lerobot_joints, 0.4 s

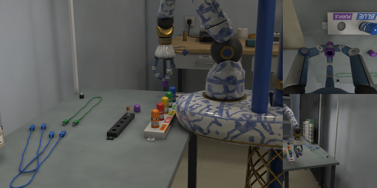R joints -7 23 -54 126 27 42 -125, 333 -231 102, 0 -2 -100, 50 87 -2, 22, tips 0 -19 145, 16 9 145, -17 10 145. Torso joints 507. Base. Camera -12 1344 489, 27 -92 -28, -96 -27 -2
{"j1.pos": -7.1, "j2.pos": 23.4, "j3.pos": -53.8, "j4.pos": 126.2, "j5.pos": 27.5, "j6.pos": 42.0, "j7.pos": -125.3, "grip.pos": 15, "thumb_x.pos": 0.0, "thumb_y.pos": -19.1, "thumb_z.pos": 145.4, "index_x.pos": 16.0, "index_y.pos": 9.0, "index_z.pos": 144.9, "middle_x.pos": -16.8, "middle_y.pos": 9.5, "middle_z.pos": 145.1, "t1.pos": 506.9, "forward.pos": 0.0, "left.pos": 0.0, "turn_left.pos": 0.0}

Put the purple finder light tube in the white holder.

{"j1.pos": -13.3, "j2.pos": 15.3, "j3.pos": -57.9, "j4.pos": 139.0, "j5.pos": 21.6, "j6.pos": 34.4, "j7.pos": -121.9, "grip.pos": 5, "thumb_x.pos": 0.0, "thumb_y.pos": -9.2, "thumb_z.pos": 141.2, "index_x.pos": 3.3, "index_y.pos": 1.9, "index_z.pos": 138.0, "middle_x.pos": -3.1, "middle_y.pos": 2.4, "middle_z.pos": 138.1, "t1.pos": 506.9, "forward.pos": 0.0, "left.pos": 0.0, "turn_left.pos": 0.0}
